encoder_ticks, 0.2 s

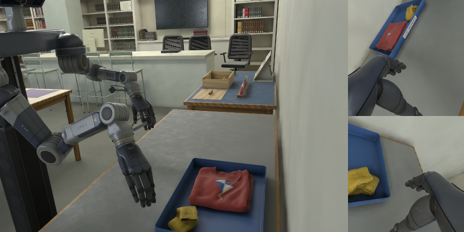R joints -24 37 23 82 -37 -85 33, 589 -208 148, 0 -1 -100, 78 -62 1, 96, tips 15 -10 124, 21 100 126, 4 104 125, -12 104 121, -28 103 103. L joints 103 70 -105 122 75 -52 -17, 356 276 153, 0 0 -100, -82 58 0, 96, tips 15 10 124, 21 -104 125, 4 -104 126, -13 -105 122, -28 -103 103. Torso joints 639. Base. Camera 912 -809 599, -32 89 -32, 95 32 -5
1774,2465,2313,2983,1628,1085,2421,96,15,-10,124,21,100,126,4,104,125,-12,104,121,-28,103,103,3219,2841,850,3433,2900,1453,1858,96,15,10,124,21,-104,125,4,-104,126,-13,-105,122,-28,-103,103,639,0,0,2048

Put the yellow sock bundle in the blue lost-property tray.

1767,2407,2319,3081,1687,1067,2345,96,15,-10,123,21,104,125,4,105,125,-12,105,121,-28,103,103,3231,2840,847,3445,2885,1452,1880,96,15,10,124,21,-104,125,4,-104,126,-13,-105,122,-28,-103,103,639,0,0,2048
